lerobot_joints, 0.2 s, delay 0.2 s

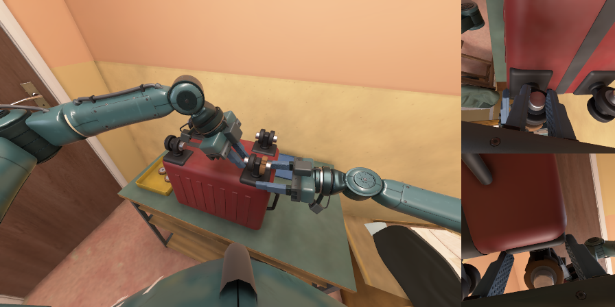R joints 55 69 -74 127 132 -15 -64, 399 -78 273, 31 92 -23, -95 32 -1, 68. L joints 91 32 -80 110 97 -67 -36, 418 -18 310, 6 -54 -84, 91 -31 27, 21. Torso joints 373. Base. Head 2 41. Camera 114 3 590, 76 3 -65, 3 -100 0
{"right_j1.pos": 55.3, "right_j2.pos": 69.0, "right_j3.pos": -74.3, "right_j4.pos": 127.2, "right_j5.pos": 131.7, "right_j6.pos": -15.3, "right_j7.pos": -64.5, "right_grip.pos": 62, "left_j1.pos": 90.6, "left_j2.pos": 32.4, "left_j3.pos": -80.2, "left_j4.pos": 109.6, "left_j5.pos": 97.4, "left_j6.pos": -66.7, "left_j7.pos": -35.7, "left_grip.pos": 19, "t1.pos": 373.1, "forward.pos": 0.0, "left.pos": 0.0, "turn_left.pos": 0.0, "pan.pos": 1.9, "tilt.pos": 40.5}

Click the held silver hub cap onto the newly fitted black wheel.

{"right_j1.pos": 55.1, "right_j2.pos": 68.9, "right_j3.pos": -74.1, "right_j4.pos": 127.0, "right_j5.pos": 132.0, "right_j6.pos": -15.4, "right_j7.pos": -64.7, "right_grip.pos": 53, "left_j1.pos": 90.7, "left_j2.pos": 31.2, "left_j3.pos": -80.4, "left_j4.pos": 109.5, "left_j5.pos": 96.7, "left_j6.pos": -66.4, "left_j7.pos": -34.4, "left_grip.pos": 0, "t1.pos": 373.1, "forward.pos": 0.0, "left.pos": 0.1, "turn_left.pos": 0.0, "pan.pos": 1.9, "tilt.pos": 40.5}
